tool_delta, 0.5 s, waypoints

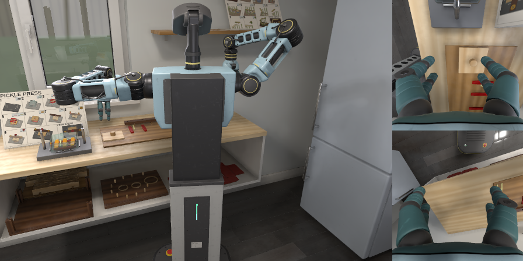R 178 339 1449, 0 100 0, -100 0 -9, 112, tips 19 -66 131, 19 66 131, -19 66 131, -19 -66 131. L -481 487 1385, -10 99 -3, -37 -1 93, 82, tips 19 49 131, 19 -49 131, -19 -49 131, -19 49 131. Base. Camera 656, 0 38 92, 100 -1 0

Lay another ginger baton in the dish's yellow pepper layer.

R500500500500500500500r500500500 L276499507501509500499t500500500i500499500m500500500r500500500 B500500500
